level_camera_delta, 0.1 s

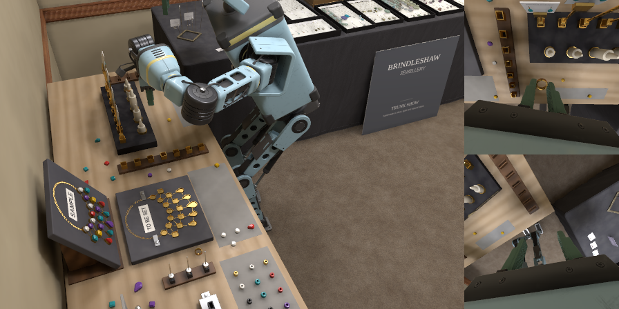R -275 736 1712, -1 100 0, -3 0 100, 61. L -277 844 1185, 1 100 1, -15 0 99, 22. Base. Camera 1033, 1 68 73, 100 -2 0

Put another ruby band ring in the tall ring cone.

R500500500500500500500 L466495546500491501478 B500500500
